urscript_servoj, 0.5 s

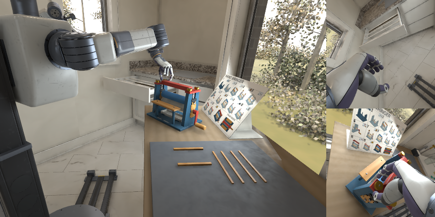R joints 101 16 -109 58 80 -106 128, 668 -217 1056, 0 0 -100, -2 -100 0, 37, tips 15 21 124, 24 72 126, 6 73 125, -10 41 66, -21 39 59. L joints 93 73 -57 119 77 -100 51, 472 350 1219, 0 0 -100, -98 -20 0, 42, tips 15 -18 125, 21 -75 125, 4 -76 125, -12 -76 122, -27 -78 109. Torso joints 729. Base. Camera -301 -707 1258, 83 43 -35, 47 -88 4
servoj([1.7676, 0.2780, -1.9059, 1.0170, 1.3885, -1.8564, 2.2423]) # right
rq_move(157) # right
set_thumb([0.015, 0.021, 0.124]) # right
set_index([0.024, 0.072, 0.126]) # right
set_middle([0.006, 0.073, 0.125]) # right
set_ring([-0.010, 0.041, 0.066]) # right
set_little([-0.021, 0.039, 0.059]) # right
servoj([1.6306, 1.2789, -0.9997, 2.0800, 1.3494, -1.7456, 0.8965]) # left
rq_move(143) # left
set_thumb([0.015, -0.018, 0.125]) # left
set_index([0.021, -0.075, 0.125]) # left
set_middle([0.004, -0.076, 0.125]) # left
set_ring([-0.012, -0.076, 0.122]) # left
set_little([-0.027, -0.078, 0.109]) # left
set_torso([0.729])
set_base([0.000, 0.000, 0.0000])

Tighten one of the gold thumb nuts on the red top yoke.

servoj([1.8582, 0.5413, -1.9461, 1.4736, 1.1903, -1.4314, 1.7004]) # right
rq_move(158) # right
set_index([0.024, 0.073, 0.125]) # right
set_ring([-0.010, 0.040, 0.066]) # right
servoj([1.6295, 1.2798, -1.0001, 2.0791, 1.3491, -1.7439, 0.8952]) # left
set_thumb([0.016, -0.018, 0.124]) # left
set_index([0.021, -0.075, 0.126]) # left
set_base([0.000, 0.000, 0.0003])
